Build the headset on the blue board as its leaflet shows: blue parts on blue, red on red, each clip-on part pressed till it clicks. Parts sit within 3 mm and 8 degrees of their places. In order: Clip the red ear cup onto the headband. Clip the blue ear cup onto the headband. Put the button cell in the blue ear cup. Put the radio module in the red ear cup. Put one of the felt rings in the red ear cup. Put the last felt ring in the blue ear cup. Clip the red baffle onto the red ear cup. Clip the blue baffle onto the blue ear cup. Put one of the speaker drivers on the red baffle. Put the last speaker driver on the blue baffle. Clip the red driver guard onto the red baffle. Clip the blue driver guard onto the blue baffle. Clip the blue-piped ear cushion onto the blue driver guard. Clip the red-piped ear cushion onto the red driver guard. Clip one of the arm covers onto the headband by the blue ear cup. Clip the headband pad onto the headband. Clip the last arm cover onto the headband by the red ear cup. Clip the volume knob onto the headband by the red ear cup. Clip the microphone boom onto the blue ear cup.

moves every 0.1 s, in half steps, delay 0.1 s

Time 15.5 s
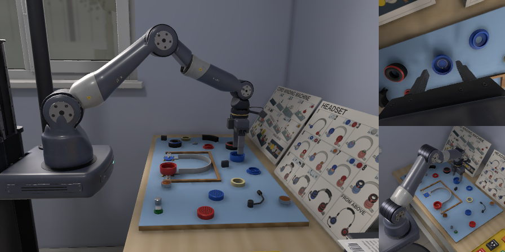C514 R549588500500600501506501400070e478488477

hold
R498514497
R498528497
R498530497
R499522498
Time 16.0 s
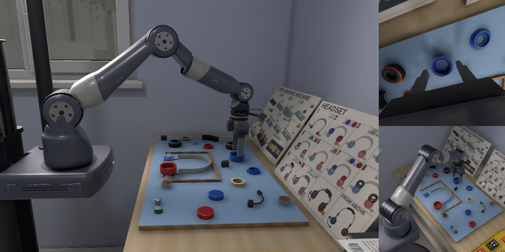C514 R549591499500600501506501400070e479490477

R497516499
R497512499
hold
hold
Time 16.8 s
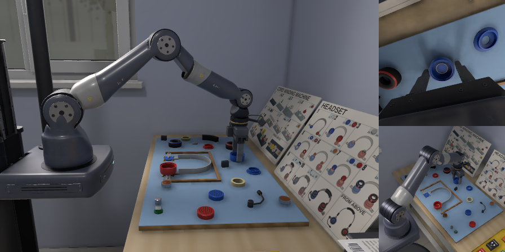C514 R549596499500600500506501400062e480492477

hold
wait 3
R499480498
R492462498
R467456500
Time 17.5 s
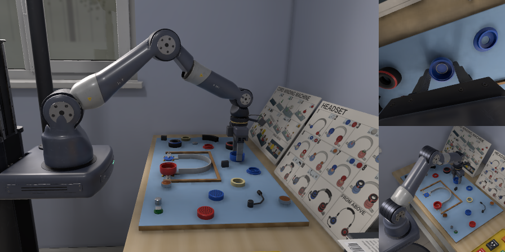C514 R549595499500600500506501400057e480491477

R436462500
R414468503
R404476502
R401484501
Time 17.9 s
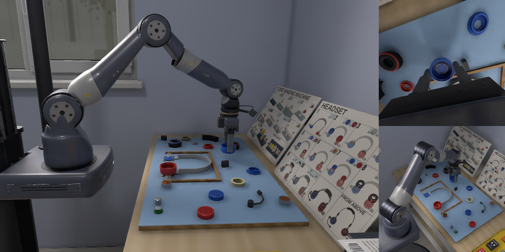C514 R537587500500600501506501400057e471479476

R398488501
R400490502
R400492502
R401496501
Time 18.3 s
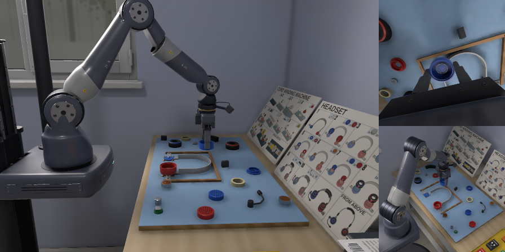C514 R516584500500600501506501400057e458468476

R403500500
R416504502
R432506501
R451508501
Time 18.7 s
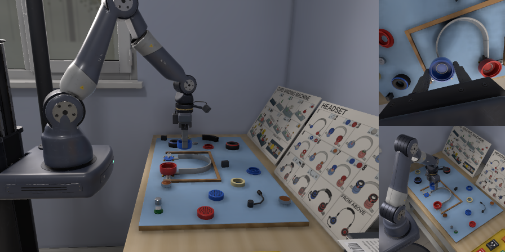C514 R496584501500600501506500400057e447461475

R467508500
R483504499
hold
hold
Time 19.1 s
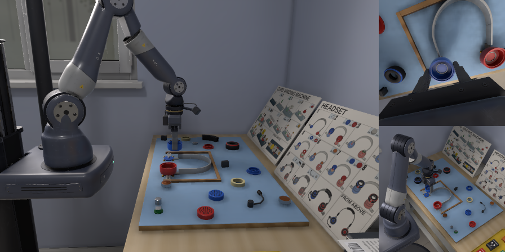C514 R488586501500600501506501400057e443459475

hold
R499500498
R496502498
R482506497
R470512498
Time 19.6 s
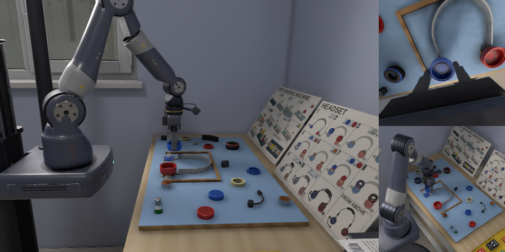C514 R488586501500600501506501400057e444459475

R471516499
R481520500
R492522498
R496522498
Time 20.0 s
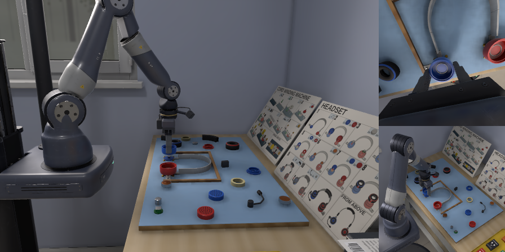C514 R483590501500600501506501400057e443459477

R499518498
R500514500
R499512498
R499512498
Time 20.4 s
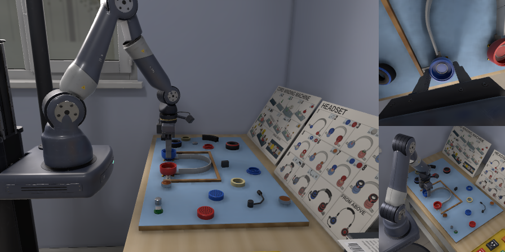C514 R482594501500600501506501400057e446462479

R499514498
R499518498
hold
R499518498
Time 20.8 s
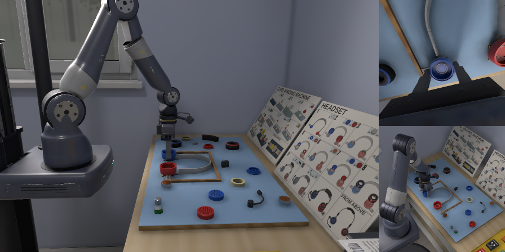C514 R482595501500600501506501400057e447462479

hold
R499516498
R499514498
R499508498
R499500498500500500510
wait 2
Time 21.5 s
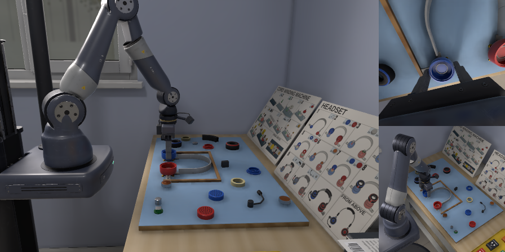C514 R482595501500600501506501400064e447462479

R499498498
hold
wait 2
R499458498
R503422505
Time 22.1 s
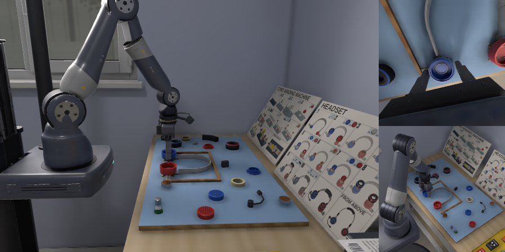C514 R482595501500600501506501400067e447462479

R520432535
R539466568500500500468
R549494588
R550506589
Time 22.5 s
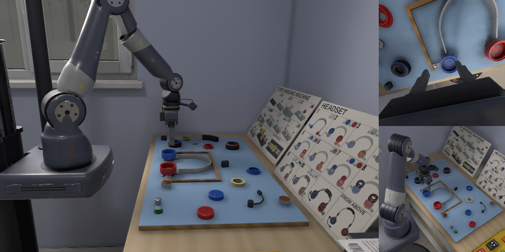C514 R487582509501600501506501400065e441459478

R550512589
R550514589
R550518589
R549520585
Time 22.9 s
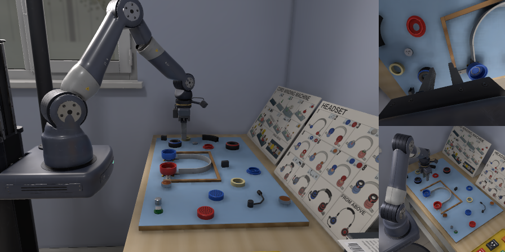C514 R498585529500600500506500400035e449468489

R542522573
R533520559
R524516542
R514512526
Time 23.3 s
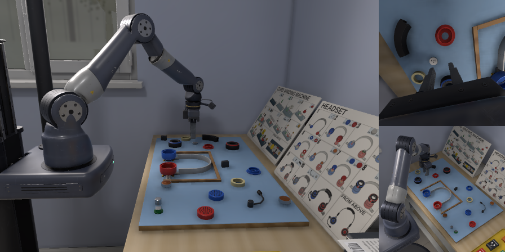C514 R507589545500600500506500400035e457479499

R506506513
R502502503500500500500
R499498498
hold
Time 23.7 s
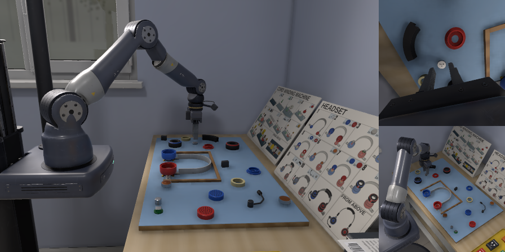C514 R509591549500600500506500400035e458482502

hold
R499498498
R499504498
R497516499
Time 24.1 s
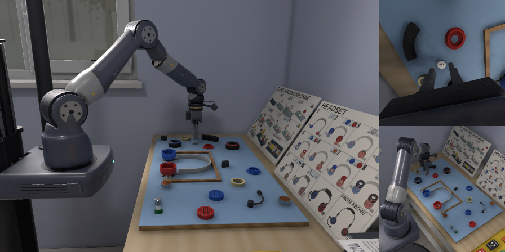C514 R509591549500600500506500400035e458482502

R497524499
R500522500
R499516498
R499510498
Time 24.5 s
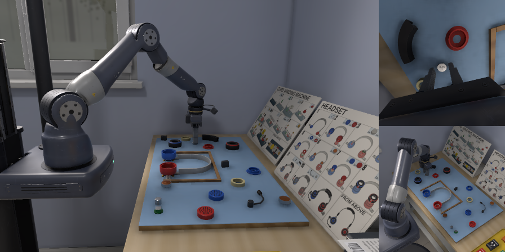C514 R509596549500600500506500400035e460485503

R499506498
hold
hold
R499498498500500500477
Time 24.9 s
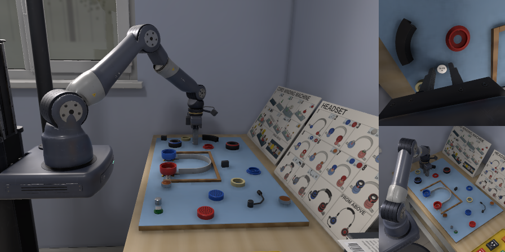C514 R509598549500600500506500400035e460485504

hold
hold
hold
hold
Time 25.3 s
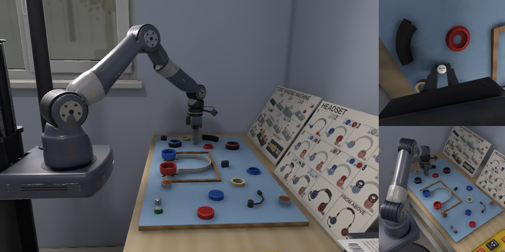C514 R509598549500600500506500400023e460486504

hold
R497480499
R496462493
R481454467
R466458439
R456466419
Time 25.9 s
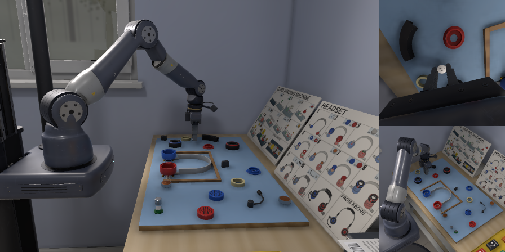C514 R507592547500600500506500400023e458481501

R449474409
R446480404
R446486404
R446492404
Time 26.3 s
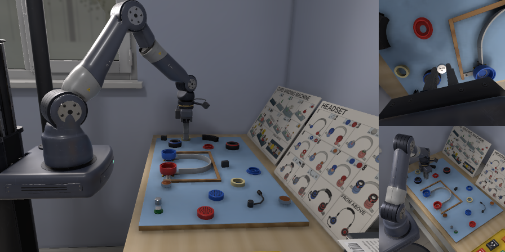C514 R497586528500600501506501400023e450468489

R447496406
R456500419
R464504433
R473508451
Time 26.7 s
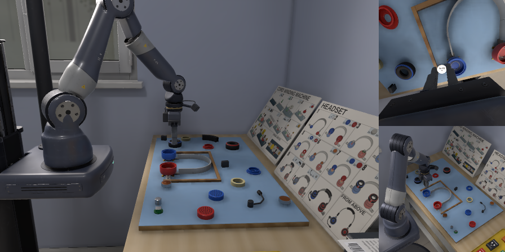C514 R487585509500600501506501400023e442460479

R481510467
R489506483
hold
hold
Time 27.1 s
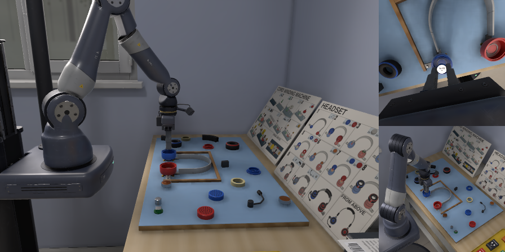C514 R482587501500600500506500400023e441458475

hold
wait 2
R502500499
hold
hold
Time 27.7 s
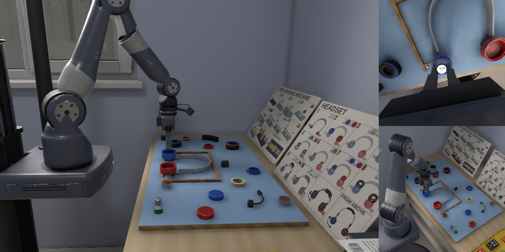C514 R483587501500600500506500400023e441458476

hold
R499510498
R499518498
R499516498
R499510498
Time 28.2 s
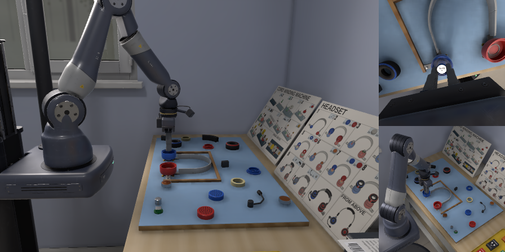C514 R483589501500600500506500400023e443459477

R499508498
R500508500
hold
hold
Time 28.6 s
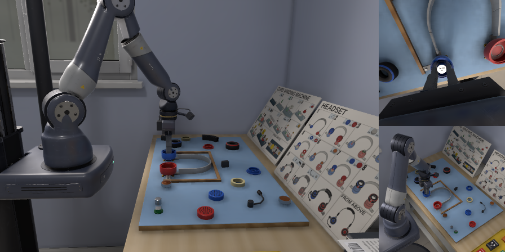C514 R483591501500600500506500400023e444460478

R501500497
hold
R499498498500500500510
R499498498500500500504
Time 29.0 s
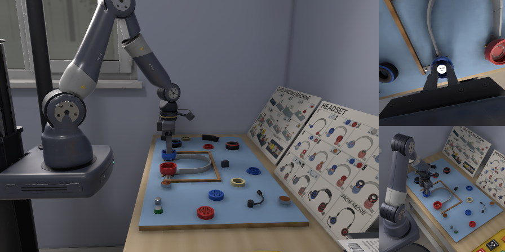C514 R483591501500600500506500400023e445460478

hold
hold
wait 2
R499500498500500500484
hold
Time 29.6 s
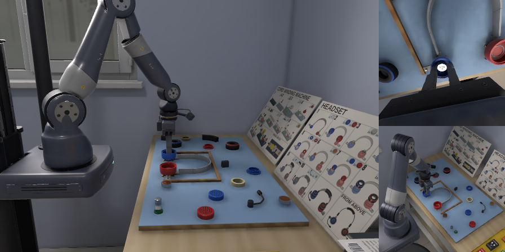C514 R483591501500600500506500400027e444460478

hold
hold
R499502498
R499506498
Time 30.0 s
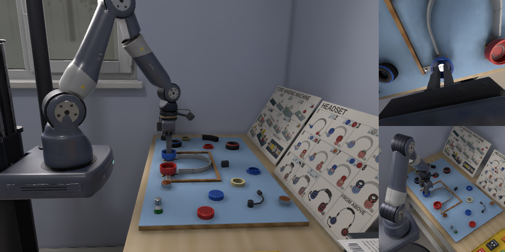C514 R483591501500600500506500400011e445460478

R499508498
R499506498
R497506499
R496506498
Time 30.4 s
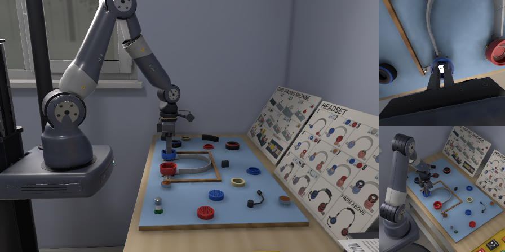C514 R483592501500600500506500400011e445461478

R496506498
hold
hold
R497476499
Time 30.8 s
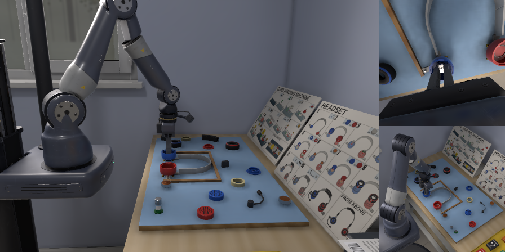C514 R482593501500600500506500400011e446461478

R498450494
R500438462
R499444425502500499510
R499460398
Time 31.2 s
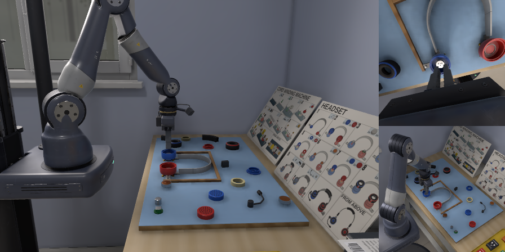C514 R482585498500600500506500400011e439457473

R498478390
R499492387498500501500
R501498386
R500502384
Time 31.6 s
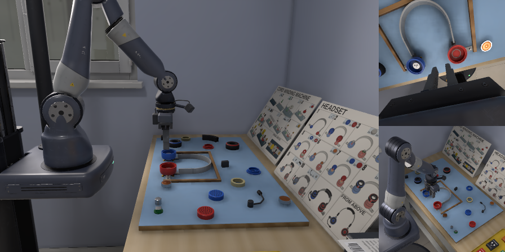C514 R482579476500600501506501400021e433453461

R500504384
R501508386
R501512386
R501516386
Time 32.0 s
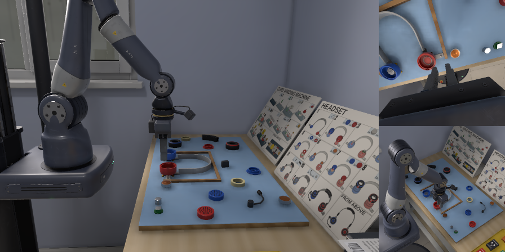C514 R483580451500600501506501400021e433452453

R501518386
R501522386
R499528391
R501530405
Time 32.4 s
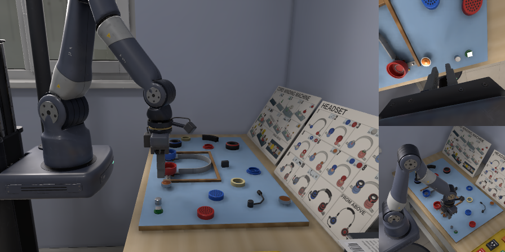C514 R483584427500600501506501400021e437455443

R501530423
R502526447
R500520467500500500500
R499510484
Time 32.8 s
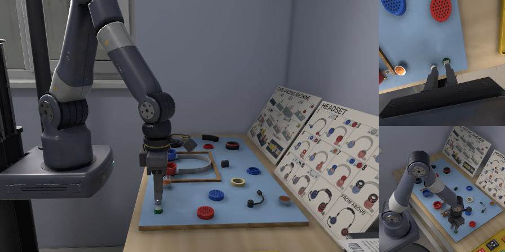C514 R483590410500600501506501400021e443459433

R500504493
hold
hold
hold
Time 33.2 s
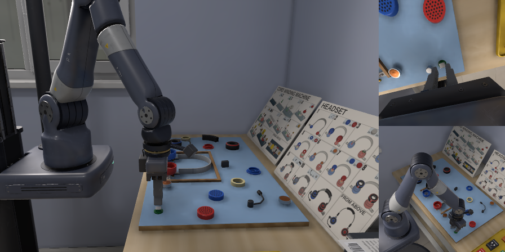C514 R483591408500600501506501400021e445460431

hold
R498498501
R499498503
R499500503
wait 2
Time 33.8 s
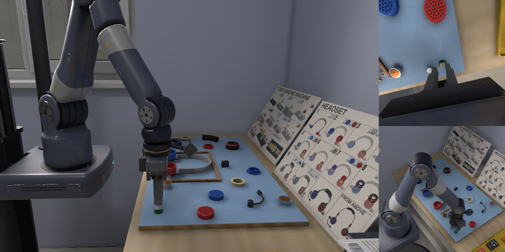C514 R483591408500600501506501400021e445460431

hold
R499514498
R500530496
R500530496
R499520498
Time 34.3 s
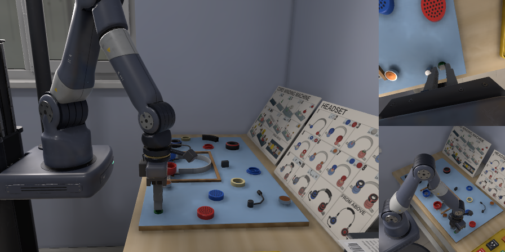C514 R483595408500600501506501400021e447462429

R498510501
hold
hold
R500498500500500500486
hold
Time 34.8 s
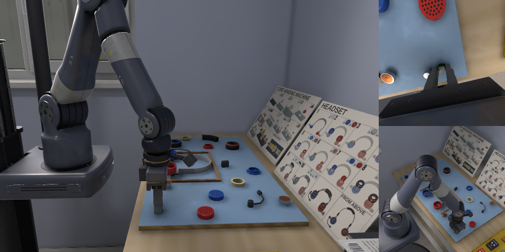C514 R483597408500600501506501400021e449464428

hold
hold
hold
hold
R498474501
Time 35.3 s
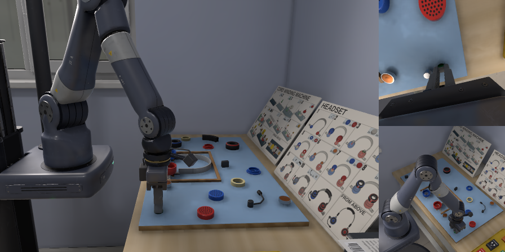C514 R483597408500600501506501400014e449464428

R500450507
R501446542
R501458580
R502470603
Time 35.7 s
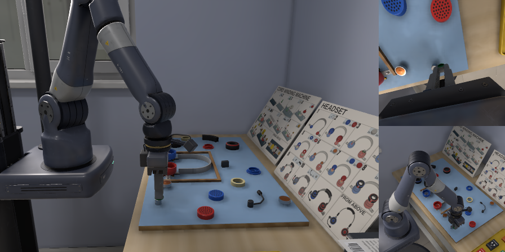C514 R483588414500600501506501400014e443459433

R501480609
R502488610
R503492612
R504498614
